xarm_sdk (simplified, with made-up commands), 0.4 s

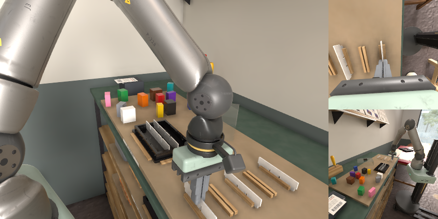R 343 -194 53, -1 1 -100, -94 34 1, 2. Base. Camera 37 -386 401, 66 64 -39, 70 -71 1
arm.set_servo_cartesian([342.6, -193.8, 53.1, 179.3, 0.2, -109.9])
arm.set_gripper_position(13)
base.move(0.0, 0.0, 0.0)

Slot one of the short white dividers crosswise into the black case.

arm.set_servo_cartesian([360.6, -160.5, 97.3, 179.4, 0.2, -99.8])
arm.set_gripper_position(0)
base.move(-0.2, 0.1, 0.0)
